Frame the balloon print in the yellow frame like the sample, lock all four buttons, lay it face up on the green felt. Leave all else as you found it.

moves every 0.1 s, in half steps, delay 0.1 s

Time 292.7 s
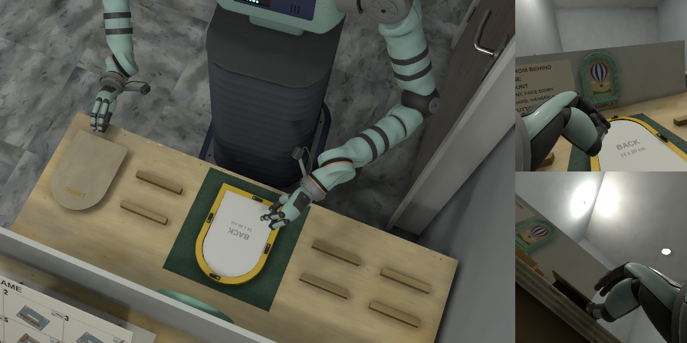C567 R420889446481537409486407465023t513521604i518557605m503557605e429849551 L525869376426567491522536590000t518463567i515461604m505464562e618857449

L566478442503494508500
L541486467
L513492490
hold
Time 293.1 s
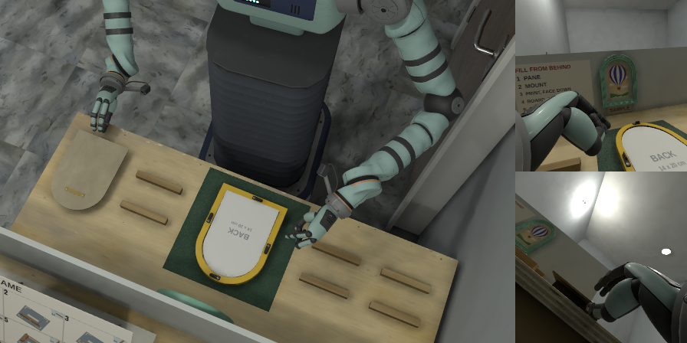C567 R420889446481537409486407465023t513521604i518557605m503557605e429849551 L534867368424564490519536591000t518463567i515461604m505464562e625849444

hold
hold
L502498502
L502498502
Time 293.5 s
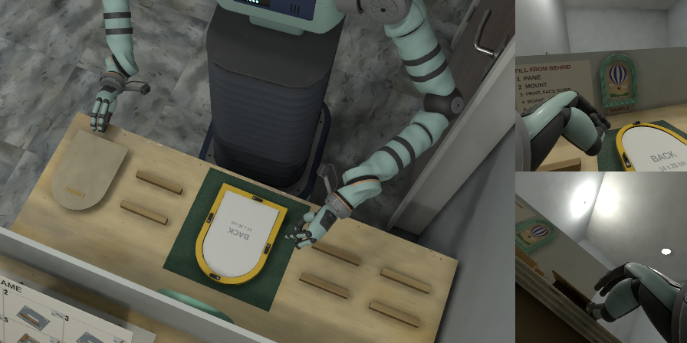C567 R420889446481537409486407465023t513521604i518557605m503557605e429849551 L534867368424564490519536591000t518463567i515461604m505464562e625849444

Le484522516
Le465540530
Le457544533
Le457538529
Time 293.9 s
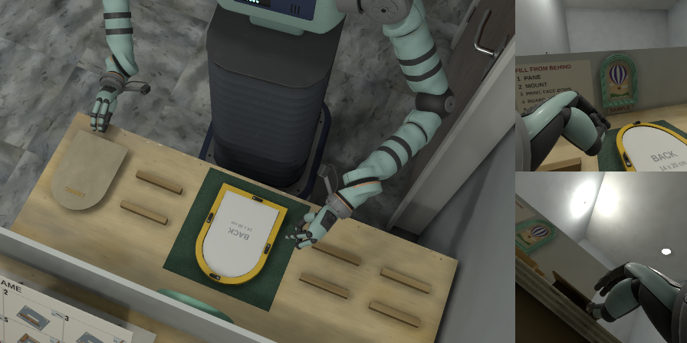C567 R420889446481537409486407465023t513521604i518557605m503557605e429849551 L534867368424564490519536591000t518463567i515461604m505464562e619856449

hold
L500498502500500500500
hold
hold
L469496532498502498500
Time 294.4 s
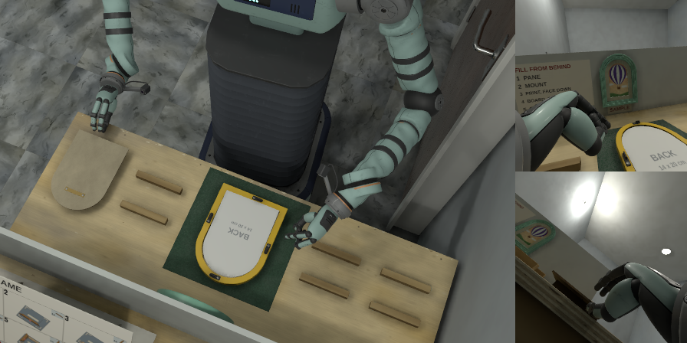C567 R420889446481537409486407465023t513521604i518557605m503557605e429849551 L534867368424565491519536591000t518463567i515461604m505464562e616858451

L436498559497504494500
L425500569497504492500
L425504569497504492500e432538544
L427510567497504492500
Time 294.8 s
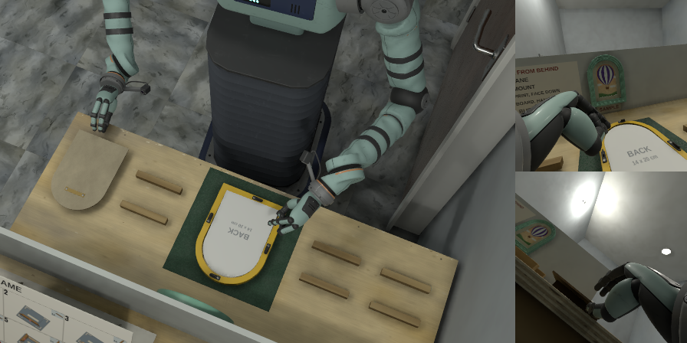C567 R420889446481537409485407465023t513521604i518557605m503557605e429849551 L520868380427568491523536590000t518463567i515461604m505464562e603866459

L429516566497504492500
L431522564497504492500e454514535
L434534562497504492500e476506519
L442548555497506492500e494502503
